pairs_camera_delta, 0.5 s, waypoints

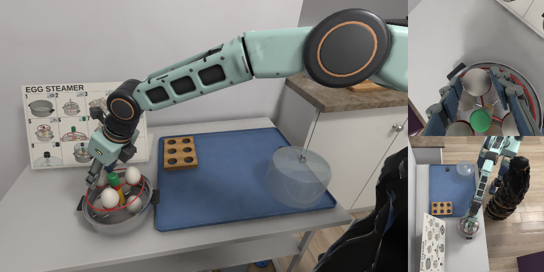R -283 107 583, -50 63 60, 37 -47 80, 49. Base. Camera 544, 0 -82 -57

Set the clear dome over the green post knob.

position x=+23 y=-64 z=-40 rotation rx=-0.1 ry=+0.1 rz=+0.0 grip=-19 | base forward=+0 left=+0 turn_left=+0.0
